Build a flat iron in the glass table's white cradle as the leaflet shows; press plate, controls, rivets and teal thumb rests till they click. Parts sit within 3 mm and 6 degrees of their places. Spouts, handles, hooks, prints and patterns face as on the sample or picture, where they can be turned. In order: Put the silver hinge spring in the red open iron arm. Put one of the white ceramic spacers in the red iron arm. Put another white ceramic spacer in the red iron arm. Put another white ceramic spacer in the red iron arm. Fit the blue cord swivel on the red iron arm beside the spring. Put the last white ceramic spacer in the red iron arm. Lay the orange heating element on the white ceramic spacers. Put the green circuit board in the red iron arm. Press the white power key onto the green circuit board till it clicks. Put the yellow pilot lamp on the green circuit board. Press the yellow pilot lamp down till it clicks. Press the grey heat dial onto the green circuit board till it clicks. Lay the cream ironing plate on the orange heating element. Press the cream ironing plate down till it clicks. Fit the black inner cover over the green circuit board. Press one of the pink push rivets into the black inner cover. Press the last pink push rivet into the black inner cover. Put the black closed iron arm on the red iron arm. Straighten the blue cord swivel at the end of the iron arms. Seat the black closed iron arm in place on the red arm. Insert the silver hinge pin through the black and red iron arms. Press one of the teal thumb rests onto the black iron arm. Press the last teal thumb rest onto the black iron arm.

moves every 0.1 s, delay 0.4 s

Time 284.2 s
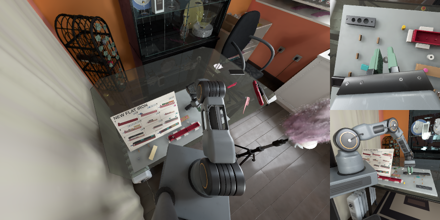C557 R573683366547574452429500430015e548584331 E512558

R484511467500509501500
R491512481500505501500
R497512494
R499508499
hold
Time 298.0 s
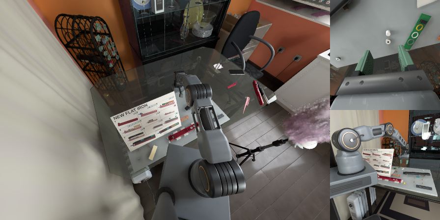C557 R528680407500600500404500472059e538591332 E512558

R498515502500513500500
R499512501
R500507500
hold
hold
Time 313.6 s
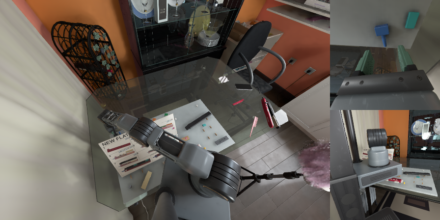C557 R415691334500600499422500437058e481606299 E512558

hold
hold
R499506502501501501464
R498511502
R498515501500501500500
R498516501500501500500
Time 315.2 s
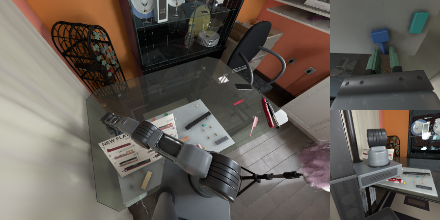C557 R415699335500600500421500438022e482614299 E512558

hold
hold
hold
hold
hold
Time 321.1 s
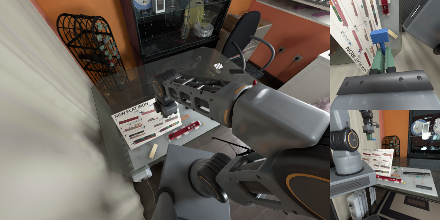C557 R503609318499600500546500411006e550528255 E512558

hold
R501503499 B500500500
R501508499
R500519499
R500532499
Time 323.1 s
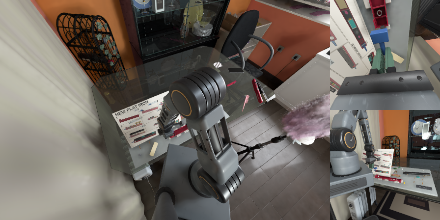C557 R503677317500600500546500411006e518547296 E512558

R500502500
hold
hold
hold
hold
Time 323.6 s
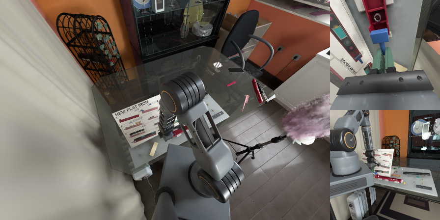C557 R504688317499600500546500411006e513555303 E512558

R501499499
R501498498
hold
hold
R500501500501499500500
R500502500
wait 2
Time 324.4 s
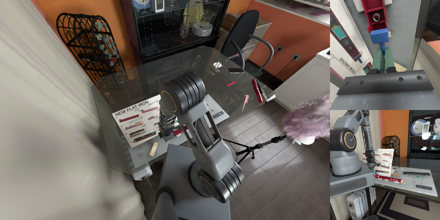C557 R504688317499600500546500411006e513555303 E512558

hold
R500501502499500499500
R499503503498500499500
R499504502
R500504501
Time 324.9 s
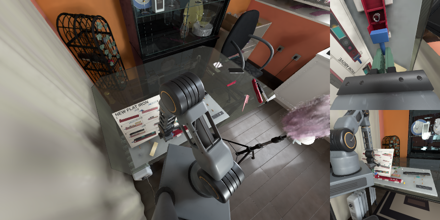C557 R504688317499600501547501412006e513555303 E512558

R501505500
R501507500
R500508500
R500508501
R500506500
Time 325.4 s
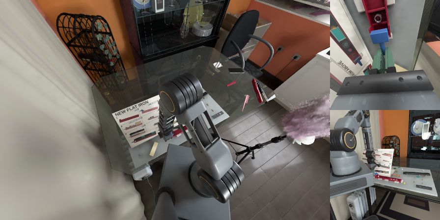C557 R503690317500600499547499412006e512557304 E512558

R500504500
R500503499
R499504499500500499500
R499504500
R500504500
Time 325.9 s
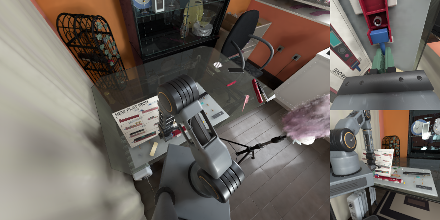C557 R504694317500600499547499412006e511560307 E512558

R501505500
R501505500
R500504500
hold
R500500500
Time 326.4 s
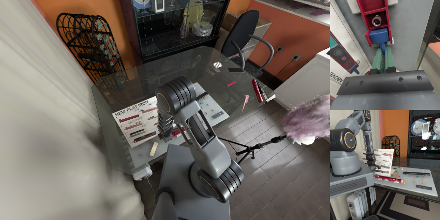C557 R503696317501600499547499412006e510562307 E512558

hold
R500500500500500500510
R500500500500500500507
hold
hold
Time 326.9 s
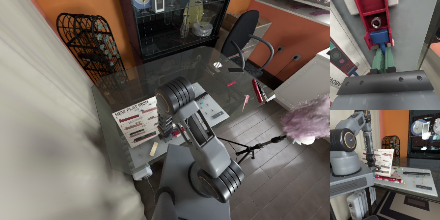C557 R503697317501600499547499412006e509563308 E512558

hold
hold
hold
hold
R500494500
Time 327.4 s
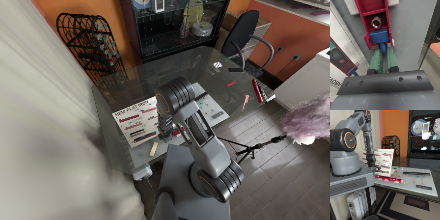C557 R503697317501600499547499412013e509563308 E512558

R501486500
R503475502
R507467506500499500540
R522468518501499498540
R537476530502499497540
R544481537502498496540
R547483539502498496536
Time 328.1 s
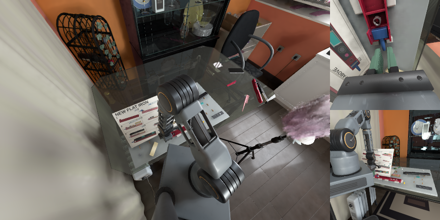C557 R504692318501600499547499412013e512558305 E512558

R547483539503498496500
R548483540503498495500
R548484540503498495500
R547485541503498496500
R545487543503498496500
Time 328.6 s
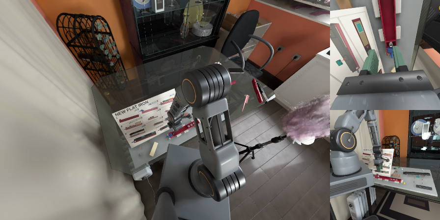C557 R522678333506600502550499413041e529548305 E512558

R543490546503499495500
R540494549503498495500
R537498552503498495500
R533503555503498495500
R530506556503498496500
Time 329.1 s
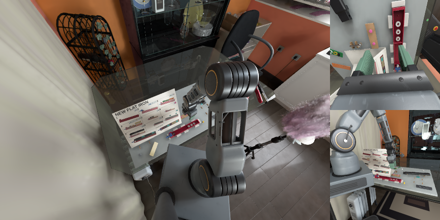C557 R547670354512599507553500415059e544547308 E512558

R525510557503498496500
R522513558503498496500
R520515559503498496500
R519515557504498496500
R516513550504498496500
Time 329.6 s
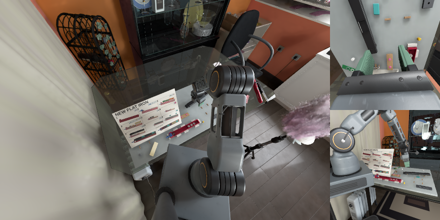C557 R566669382520597512555499417059e552559318 E512558

R513511541503499497500
R509508528502499498500
R506506517
R502503509
R500502503
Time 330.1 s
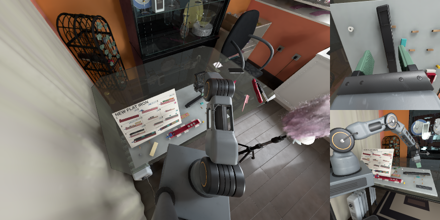C557 R577676412526595518558499419059e556584331 E512558

hold
hold
B501500500
B510500502
B525500505
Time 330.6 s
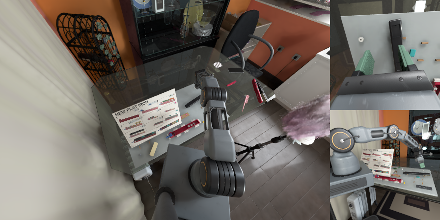C557 R580678420527594519559500419059e557597333 E512558

B539500509
B546501511
B543501511
B533500507
B517500502
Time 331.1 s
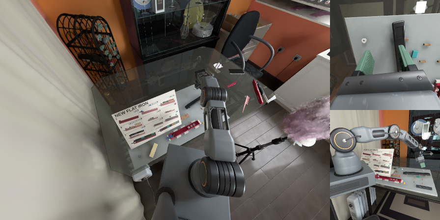C557 R580678421527594520559500419059e557597334 E512558

hold
hold
hold
hold
hold
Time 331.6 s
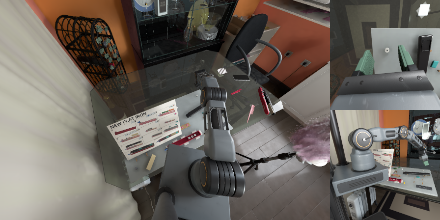C558 R579679420527594519559499419059e556597332 E512558

hold
hold
R500504500
R500509500
R501517500
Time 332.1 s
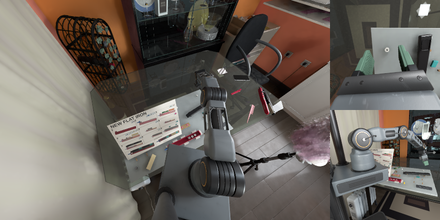C557 R580678420527594520559500419059e557597334 E512558

R501521500
R501519500
R501513500
hold
R500501500
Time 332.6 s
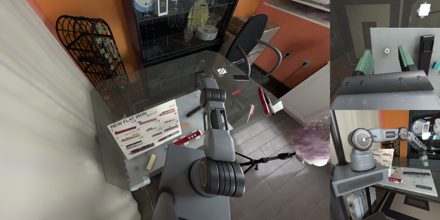C557 R580682420527594520559500419059e557601334 E512558

R500500500
hold
hold
hold
R500504500501501500497
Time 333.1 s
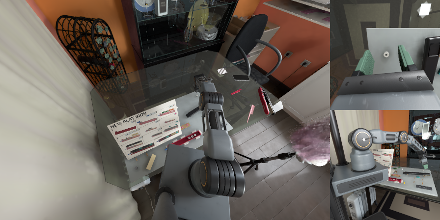C557 R580688420527594520559500419059e557606334 E512558

R499508500501501500496
R499514500
R499516501
R500514500
R500509500500500500497
hold
R500502500500500500497
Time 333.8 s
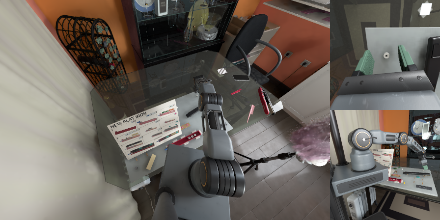C557 R580692420528594520558500419057e557609334 E512558

hold
R500500500500500500497
hold
R500500500500500500497
hold
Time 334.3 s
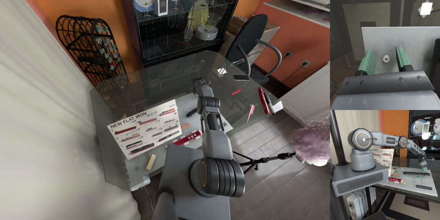C557 R580696420528594520558500419049e557615334 E512558

R500500500500500500497
hold
R500500500500500500497
hold
R500500500500500500497
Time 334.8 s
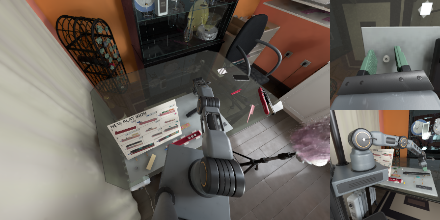C557 R580696420528594520558500419043e557615334 E512558

hold
R500499500500500500497
hold
R500500500500500500497
hold
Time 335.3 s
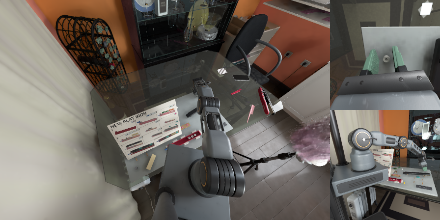C557 R580696421528594520558500419034e557615334 E512558

R500500500500500500497
hold
R501500500500500500497
hold
R500500500500500500497
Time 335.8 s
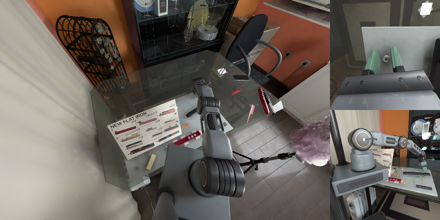C557 R580696420528594520558500419028e557615334 E512558

hold
R500500500500500500497
hold
R500500500500500500497
hold
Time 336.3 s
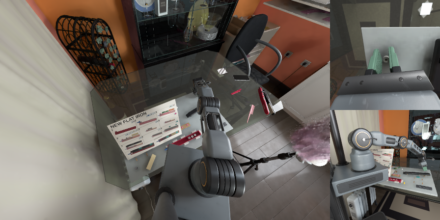C557 R580696420528594520558500419019e557615333 E512558

hold
hold
hold
hold
R500495500
R500489498500501500500
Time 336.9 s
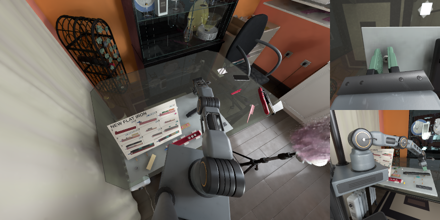C557 R580696421528594520558500419015e557615333 E512558

R501483491500504500500
R502482481500509500500
R503483465500518500500
R504487450500525500500
R504489443499528500500
R504490441499530500500
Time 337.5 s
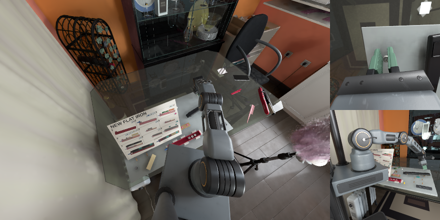C557 R580691418529594519555500416015e557607334 E512558

R502491441499530500500
R500493439499530500500
R496495440499530500500
R493497442499530500500
R490499442499531500500
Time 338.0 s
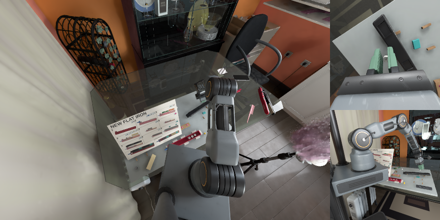C557 R582684390534594504510501400015e557580329 E512558

R487502441500531500500
R483504443500530500500
R480506443499530501500
R480506445499529501500
R480507447499528500500
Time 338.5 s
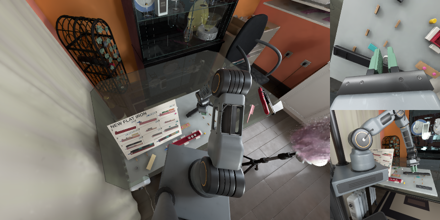C557 R578682359531594485455501411015e557564322 E512558

R483508456499524500500
R487510467499518500500
R493511482500510501500
R497511494500504501500
R500507499
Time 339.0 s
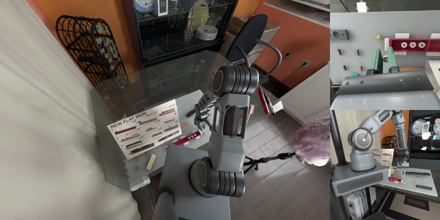C557 R568685329519594472416500446015e555558317 E512558

hold
R500500500
hold
hold
R500501500
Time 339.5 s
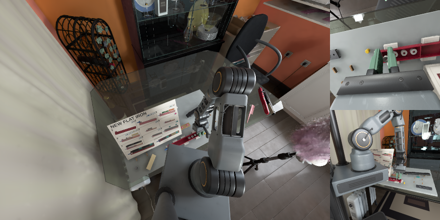C557 R565690322514594469409500457015e555560319 E512558

R500502500
R500504500
R500506500
R500506500
R500505500
R500503500
hold
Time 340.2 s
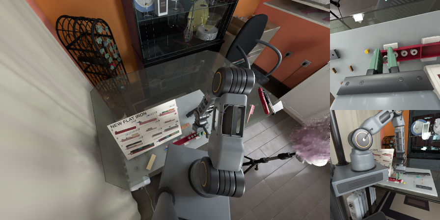C557 R565691322514594469410499457015e555561320 E512558

hold
R500500500500499500505
hold
hold
hold
hold
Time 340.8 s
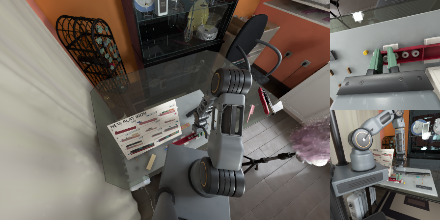C557 R565693322514594469410499457015e555563321 E512558

hold
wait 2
R501494500
R500487501
R498477504500501500500
R495471512501501500539
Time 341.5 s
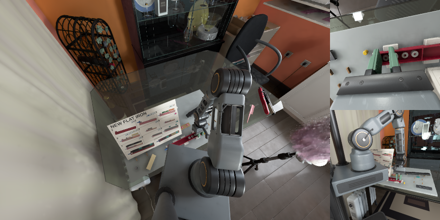C557 R565693322514594469410499456020e555563321 E512558

R488477530502503500500
R482490547503504501500
R478497557503505502500
R477498558504505502500
R477499557505505501500
